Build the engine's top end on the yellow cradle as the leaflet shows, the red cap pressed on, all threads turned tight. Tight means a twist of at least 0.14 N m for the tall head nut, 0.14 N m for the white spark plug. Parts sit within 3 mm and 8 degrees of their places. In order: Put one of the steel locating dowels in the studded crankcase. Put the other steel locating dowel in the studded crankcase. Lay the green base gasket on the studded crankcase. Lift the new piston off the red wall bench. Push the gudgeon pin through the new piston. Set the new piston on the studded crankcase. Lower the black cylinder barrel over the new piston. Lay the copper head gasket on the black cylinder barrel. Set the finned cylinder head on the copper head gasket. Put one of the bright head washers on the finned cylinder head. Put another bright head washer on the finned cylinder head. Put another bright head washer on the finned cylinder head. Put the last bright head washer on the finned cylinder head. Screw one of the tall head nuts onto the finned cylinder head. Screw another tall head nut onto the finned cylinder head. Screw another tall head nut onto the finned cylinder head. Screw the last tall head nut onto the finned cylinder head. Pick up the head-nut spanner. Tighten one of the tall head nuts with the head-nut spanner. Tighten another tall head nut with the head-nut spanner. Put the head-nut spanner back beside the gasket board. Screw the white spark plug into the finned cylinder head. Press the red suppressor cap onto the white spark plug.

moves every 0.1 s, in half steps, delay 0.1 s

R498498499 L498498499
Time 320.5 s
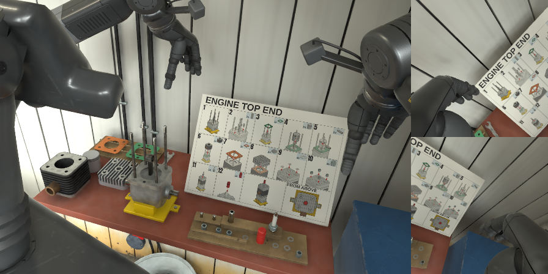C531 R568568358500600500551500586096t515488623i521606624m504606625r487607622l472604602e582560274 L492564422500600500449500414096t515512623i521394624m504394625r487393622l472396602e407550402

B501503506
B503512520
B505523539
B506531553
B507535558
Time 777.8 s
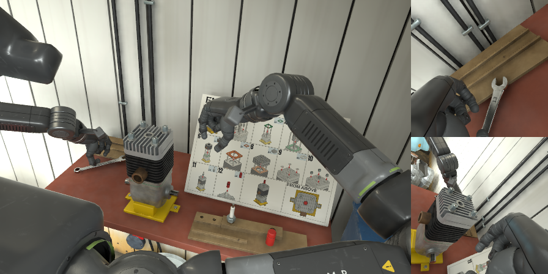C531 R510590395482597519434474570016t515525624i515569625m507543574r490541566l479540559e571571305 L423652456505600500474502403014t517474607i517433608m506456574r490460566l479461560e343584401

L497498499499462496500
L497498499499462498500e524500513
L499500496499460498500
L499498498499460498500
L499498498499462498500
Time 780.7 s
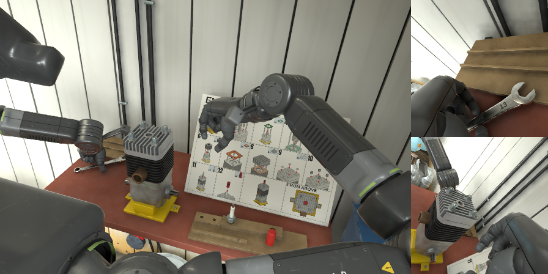C531 R510590395482596519434474570016t515525624i515569625m507543574r490541566l479540559e571572305 L422659456508600505548500412007t517469606i518438608m506456574r490460566l479461560e358590407

Li500505500
Lt500497500i500505500
Lt500498500i500503500
Lt501497498i501503498m500500499r500500499l500500499
L499500498t501493496i501507495m500500497r500500497l500500497
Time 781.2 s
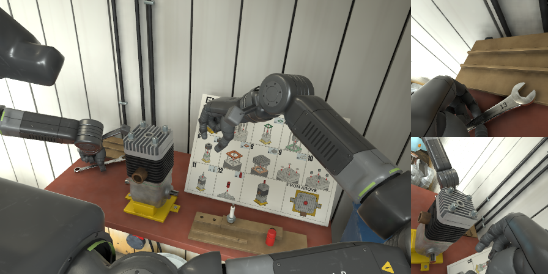C531 R510590395482596519434474570016t515525624i515569625m507543574r490541566l479540559e571572305 L422659456508600505548500412003t517467607i518442608m507456574r490460566l479461560e358590407

Lt501490494i502510493l501500497
Li502510495m500500497r500500497
Lt501490495i502511495m500500497r500500497l501499497
Lt501490496m500500497
Lt501492497i502508496m500500497r500500497l500500498
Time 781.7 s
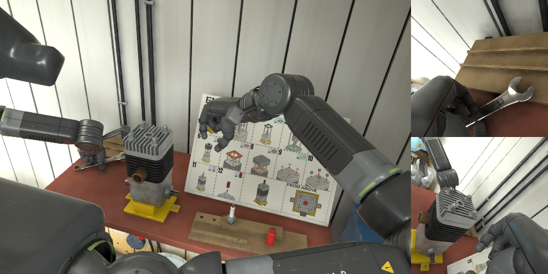C531 R510590395482596519434474570016t515525624i515569625m507543574r490541566l479540559e571572305 L422659456508600505548500412000t518461603i519448605m507456569r490460561l479460555e358590407

Lt501493498i502507497m500500497r500499497l500500498
Lt500493498i500507497m500500497l500500498
Lt500492497m500500497r500499497l500499498
Lt501491496i497506497m500500497
Lt501491496i498508496m500499498r500499498l500499499
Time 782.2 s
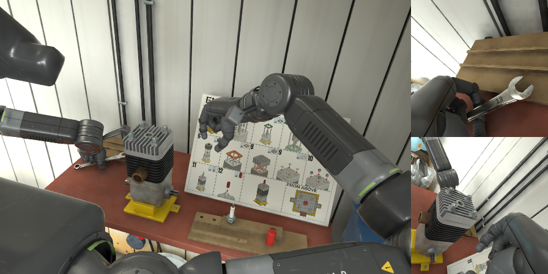C531 R510590395482596519434474570016t515525624i515569625m507543574r490541566l479540559e571572305 L422659456508600505548500412000t518459604i523450606m507456565r490459557l479460552e358590407

L499496498l500499499
Lt502490495i502510494m500499499r499499499
Lr499499499
Lt502493497i501507496
Lt502496498i501504497
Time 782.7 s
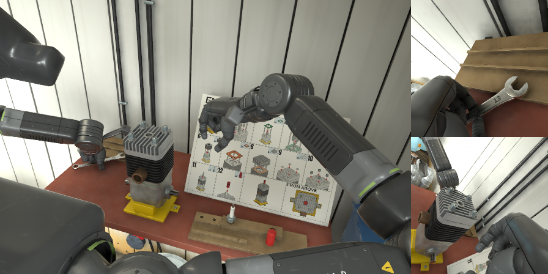C531 R510590395482596519434474570016t515525624i515569625m507543574r490541566l479540559e571572305 L422659456508600505548500412000t517459605i519450607m507455562r490457556l478459551e358590407

hold
L499494498
L499492498
L498488501
L497488499
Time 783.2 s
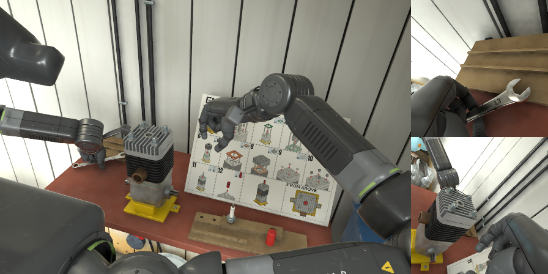C531 R510590395482596519434474570016t515525624i515569625m507543574r490541566l479540559e571572305 L423658456508600505548500412000t517460605i520449607m507455562r490457556l478458551e358590407

L497486499
L499480498t501495498i501505497
L499472498t501494497i501506496
L497472499t501492496i501508495e500482500
L497478499t502491496
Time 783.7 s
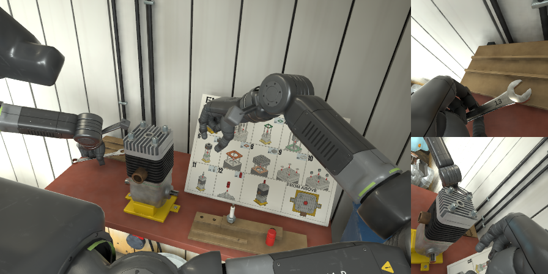C531 R510590395482596519434474570016t515525624i515569625m507543574r490541566l479540559e571572305 L423654456508600505548500412000t517459605i520449607m507455562r490457556l478458551e357588407

L497486499t502490495i502510494
Lt502489494i501510493
L500496500
hold
hold
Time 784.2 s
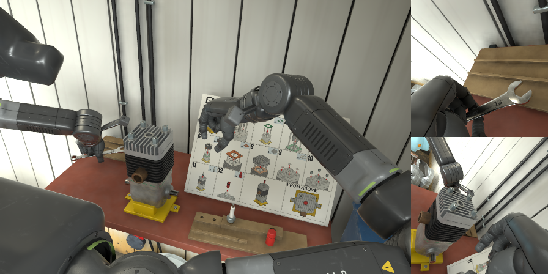C531 R510590395482597519434474570016t515525624i515569625m507543574r490541566l479540559e571572305 L423652456508600505548500412000t516459605i519450608m507455562r490457556l478458551e357586407

L500502500
L502508499
L506518500
L509522501
L508524499
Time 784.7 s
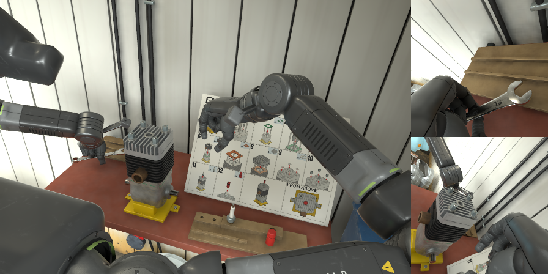C531 R510590395482597519434474570016t515525624i515569625m507543574r490541566l479540559e571572305 L424655456508600505548500412000t516459605i519450608m507455562r490457556l478458551e359588407

L504520499
L500514500
L500510500
hold
L499500498t503490494
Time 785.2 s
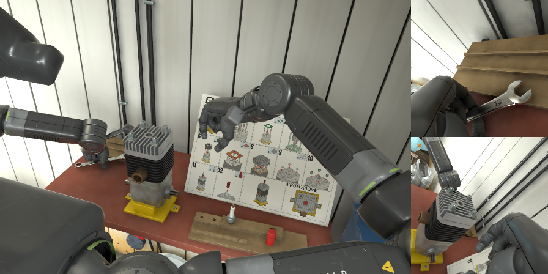C531 R510590395482596519434474570016t515525624i515569625m507543574r490541566l479540559e571572305 L425659456508600505548500412000t516459605i519450608m507455562r490457556l478458551e360590408

Lt502496497i501504496m500500502r500501502l500500501
Lt501507500i499491499m500501507r500502507l500501503
Lt501514501i498483500r500502506l501503506
Lt500514503i498484501m499501509l501502507
Lt500511503i498487501m499501507r500500502
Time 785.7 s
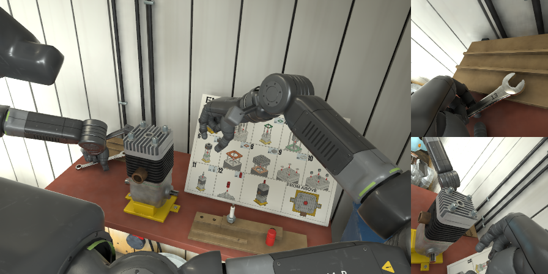C531 R510590395482596519434474570016t515525624i515569625m507543574r490541566l479540559e571572305 L425659456508600505548500412006t517468606i518438607m507456569r490459562l478461556e360590408

Lt500506501i499492500m500501506r500500502l500500502
Li499494499m500500504l500500501
Lt500503499i499497499r500500502
Lt500501499r500500502
Lt500496499i500503499m500500499l501500500
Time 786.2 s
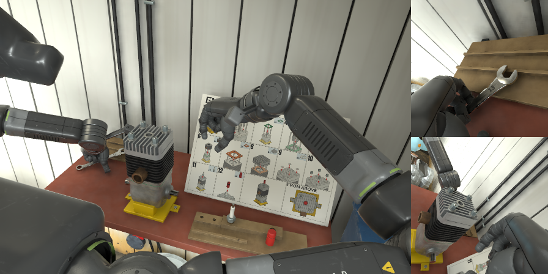C531 R510590395482596519434474570016t515525624i515569625m507543574r490541566l479540559e571572305 L425659456508600505548500412019t517476606i517428608m506457575r490460565l478461559e360590408

Lt500492498i501508497m500500497r500500498l501500498
Lt501488496i502512495r500500497
Lt501490497i502511495m500500497l501500497
Lt500506502i500498501m500500503r500500502l500500502
Li499494501m500500503r500500502l500500502
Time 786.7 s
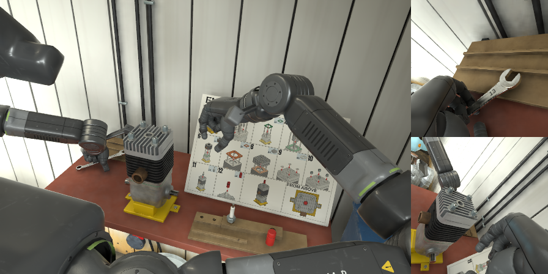C531 R510590395482597519434474570016t515525624i515569625m507543574r490541566l479540559e571572305 L425659456508600505548500412004t518466604i518436607m506457570r490460563l479461557e360590408

Li499493501r500500502
Lm500499503r500500501l500500501
Li499497500m500499503r500500501
hold
hold
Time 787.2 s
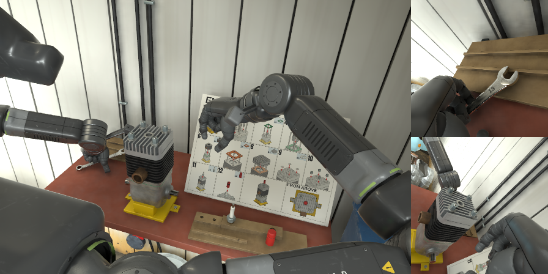C531 R510590395482596519434474570016t515525624i515569625m507543574r490541566l479540559e571572305 L425659456508600505548501412017t518475606i517430608m506456574r490460566l478461560e360590408

hold
Li500501500
L497500499
hold
Li500501499m499500501
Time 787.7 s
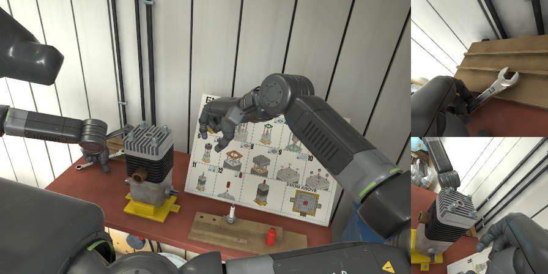C531 R510590395482596519434474570016t515525624i515569625m507543574r490541566l479540559e571572305 L425659456508600505548501412017t518475606i517430608m506456575r490460566l478461560e360590408

hold
Li500502499
hold
L498498494t499503500i500499499
L498496488m500501500
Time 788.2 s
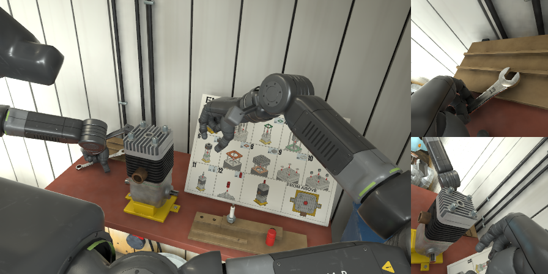C531 R510590395482596519434474570016t515525624i515569625m507543574r490541566l479540559e571572305 L425659456508600505548501412017t517475606i517430608m506456575r490460566l478461560e360590408

L496494482t499505500i499496499
L497494478i499496499m501501500
L497496478t499504500i499495498m501500500
L497498480t499504500i499495498e496494499
L498498482t499505501i499494499
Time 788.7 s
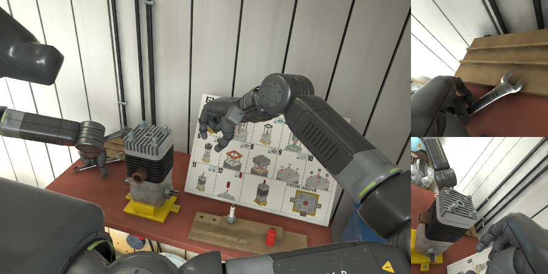C531 R510590395482596519434474570016t515525624i515569625m507543574r490541566l479540559e571572305 L424659451508600505548500412027t516482607i516423606m507457575r490460566l478461560e358590407

L500494487t499504502i499497503
L501492491t499505505i499497507
L502488495
L501488496t500503503
hold
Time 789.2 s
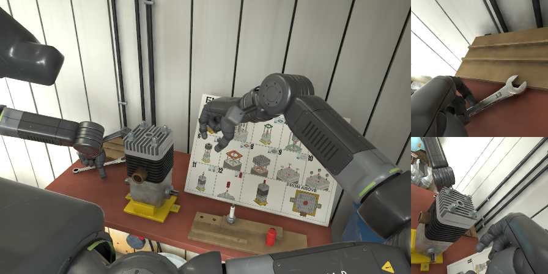C531 R510590395482596519434474570016t515525624i515569625m507543574r490541566l479540559e571572305 L425657449508600505548500412036t515488612i515418613m507457575r490460566l478461560e358588407

hold
hold
L496498506t500498499i500502500m500499499
L490498514t501494499i501506499m500500498r500500499l501500499
L487498517499504498500t501495495i501504494m499500500r500500501l501500500
L487498517499506498500t500497500i500502500m500500499r500500499l500500499
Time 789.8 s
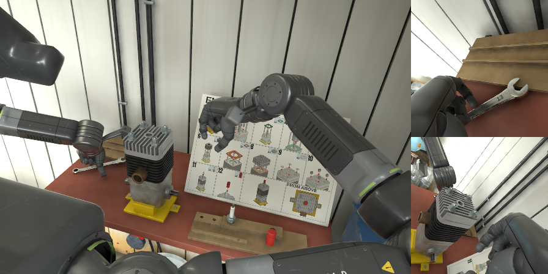C531 R510590395482596519434474570016t515525624i515569625m507543574r490541566l479540559e571572305 L424657450508600505548500412033t515487611i515420613m507456574r490460566l479461560e358588407

L488498515t500501498i500498497m500500501r500500501l500500501
L489498512t501497498i501503498
Lt501494497i501502497
L499500503t501495498i501505499
L500502500t500496499i500505500l500500499
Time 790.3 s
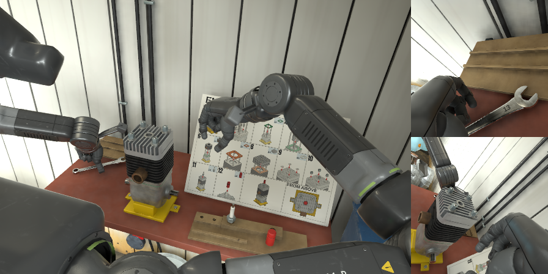C531 R510590395482597519434474570016t515525624i515569625m507543574r490541566l479540559e571572305 L422657454509600504546500411026t516481607i516424608m506457574r490460566l479461560e355588406

L499502498i500505500
L499502498i500505500
L499502498i501505500
L499502498t501499500
Lt501497500
